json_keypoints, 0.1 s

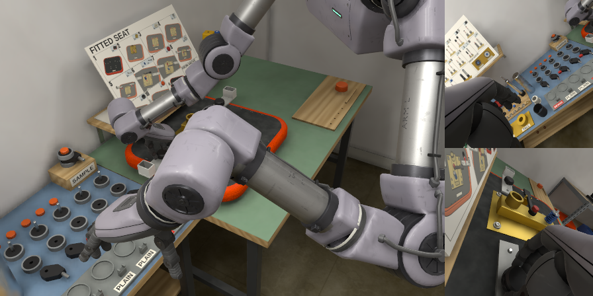R 418 -322 77, 0 0 -100, -93 -36 0, 32, tips 15 22 124, 22 70 126, 5 68 125, -12 43 55, -28 40 51. L 475 325 405, 6 7 -100, -74 67 0, 96, tips 15 12 123, 26 -105 124, 5 -106 125, -16 -106 122, -40 -102 103. Base. Camera 427 719 893, -15 -77 -62, -98 21 -3
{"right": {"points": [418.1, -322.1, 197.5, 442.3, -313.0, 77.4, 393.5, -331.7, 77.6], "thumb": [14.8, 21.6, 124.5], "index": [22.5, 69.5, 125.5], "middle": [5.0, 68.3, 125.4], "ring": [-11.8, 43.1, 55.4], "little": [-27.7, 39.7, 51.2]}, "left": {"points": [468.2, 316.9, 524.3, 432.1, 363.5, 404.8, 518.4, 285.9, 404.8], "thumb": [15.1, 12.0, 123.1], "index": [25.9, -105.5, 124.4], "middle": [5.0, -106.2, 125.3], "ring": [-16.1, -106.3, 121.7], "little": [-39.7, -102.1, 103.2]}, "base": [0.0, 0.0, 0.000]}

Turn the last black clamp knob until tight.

{"right": {"points": [417.3, -321.6, 197.4, 442.0, -312.4, 77.4, 392.3, -331.4, 77.5], "thumb": [14.7, 21.4, 124.3], "index": [22.5, 70.4, 125.5], "middle": [5.0, 69.2, 125.3], "ring": [-11.6, 42.3, 56.0], "little": [-27.4, 39.8, 51.1]}, "left": {"points": [467.9, 316.8, 524.1, 431.7, 363.4, 404.6, 518.0, 285.8, 404.6], "thumb": [15.0, 11.9, 123.1], "index": [25.9, -105.4, 124.4], "little": [-39.7, -102.0, 103.2]}}
